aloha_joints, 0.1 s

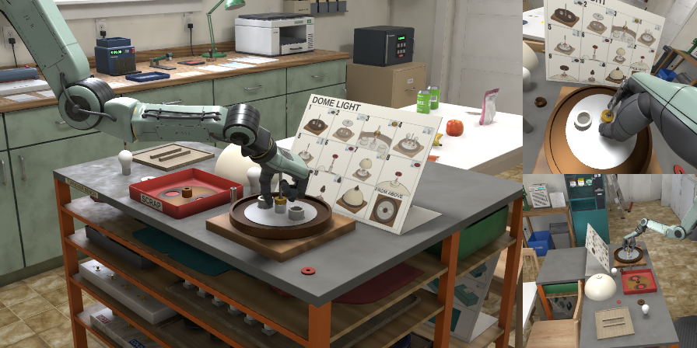R joints 29 20 70 35 -67 -30, 653 -159 86, 0 33 -94, 100 -1 0, 22, tips 19 28 149, 20 85 150, 8 52 89, -13 48 79. Torso joints 836. Base. Camera 148 -1456 606, 32 90 -31, 94 -33 -1
[0.512, 0.350, 1.226, 0.607, -1.167, -0.519, 0.19, 0.019, 0.028, 0.149, 0.020, 0.085, 0.150, 0.008, 0.052, 0.089, -0.013, 0.048, 0.079, 0.836, 0.000, 0.000, 0.000]

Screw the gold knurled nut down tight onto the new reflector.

[0.533, 0.481, 1.019, 0.700, -1.288, -0.799, 0.19, 0.019, 0.028, 0.149, 0.019, 0.084, 0.150, 0.008, 0.052, 0.089, -0.013, 0.048, 0.080, 0.836, 0.000, 0.000, 0.000]
